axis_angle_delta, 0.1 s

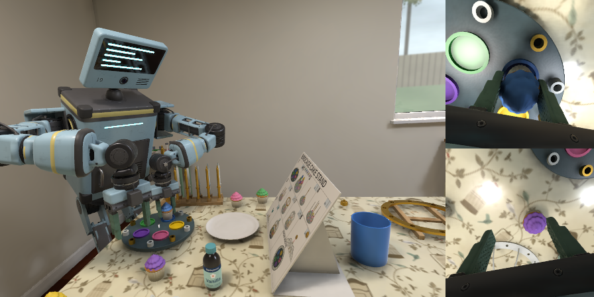R 544 -207 150, -1 0 -100, 0 100 0, 74. L 355 27 48, 0 1 -100, 27 96 1, 46. Base. Camera 1138 -480 470, -66 73 -19, 75 66 -6

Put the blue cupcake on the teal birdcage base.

right position: 0.0 0.0 0.0
left position: 0.0 0.0 -0.4; gripper: 4.6
base: 0.0 0.0 0.0
